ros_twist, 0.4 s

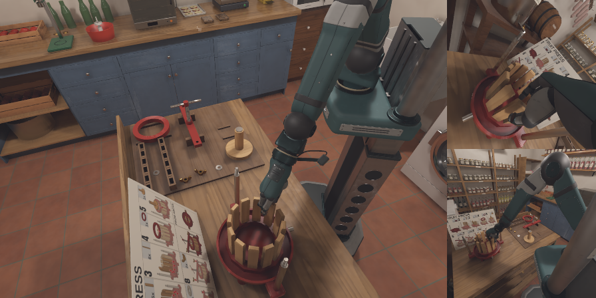R 309 490 160, 3 4 -100, 47 88 5, 23, tips 15 21 125, 15 73 125, 7 44 72. Base. Camera 330 877 774, 18 -68 -71, -98 -21 -5

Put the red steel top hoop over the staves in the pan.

twist: {linear: {x: 0.000, y: 0.001, z: 0.022}, angular: {x: 0.00, y: 0.00, z: 0.00}}
gripper: {position: 0.022}
thumb: {thumb_x: 0.000, thumb_y: 0.000, thumb_z: 0.000}
index: {index_x: 0.000, index_y: 0.000, index_z: 0.000}
middle: {middle_x: 0.000, middle_y: 0.000, middle_z: 0.000}
cmd_vel: {linear: {x: 0.000, y: 0.000}, angular: {z: 0.000}}
